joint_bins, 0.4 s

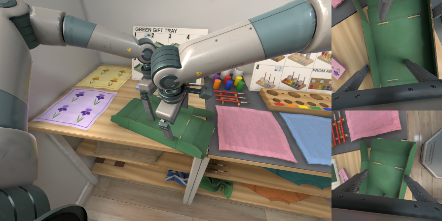R joints 118 -1 -102 112 -87 78 28, 482 110 71, 34 -4 -94, -93 10 -35, 128. L joints 120 43 -125 110 -71 63 139, 580 223 21, 5 -14 -99, -99 13 -7, 126. Torso joints 493. Base. Head 20 42. Camera 131 30 445, 70 25 -67, 34 -94 0

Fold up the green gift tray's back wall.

130 124 131 136 129 129 139 255 128 128 128 128 128 128 128 254 128 128 128 128 128 128
